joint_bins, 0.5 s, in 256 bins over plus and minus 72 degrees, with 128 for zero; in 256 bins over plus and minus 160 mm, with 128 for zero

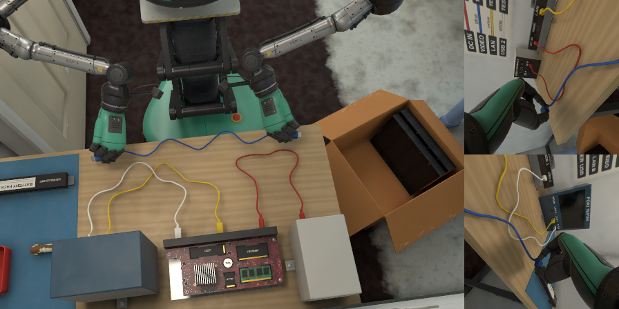R joints 81 63 -93 133 20 -92 54, 460 -259 58, 13 -58 -80, 99 14 5, 6, tips 12 31 124, 16 60 126, 7 44 66, -10 41 58, -21 40 53. L joints 103 51 -115 131 29 -94 68, 461 216 59, 14 58 -80, -99 14 -6, 7, tips 13 -30 124, 16 -58 125, 6 -44 67, -9 -41 58, -21 -41 53. Torso joints 226. Base. Camera 883 12 1004, -37 5 -93, 13 99 0

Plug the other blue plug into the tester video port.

136 134 134 124 141 161 96 0 130 140 121 130 117 121 128 129 126 127 129 127 128 129 127 139 130 131 125 133 158 99 0 128 120 124 130 137 123 128 127 126 127 126 127 128 128 127 128 128 128 128
